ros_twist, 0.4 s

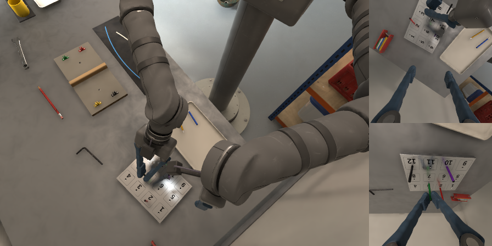R 741 63 91, 53 7 -84, -14 99 0, 4. L 670 228 170, 0 0 -100, -97 -26 0, 82. Camera 768 188 760, -32 -18 -93, -60 80 5

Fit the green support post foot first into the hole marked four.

right_twist: {linear: {x: 0.085, y: -0.100, z: 0.001}, angular: {x: 0.00, y: 0.00, z: 0.00}}
right_gripper: {position: 0.000}
left_twist: {linear: {x: 0.000, y: 0.000, z: 0.000}, angular: {x: 0.00, y: 0.00, z: 0.00}}
left_gripper: {position: 0.082}
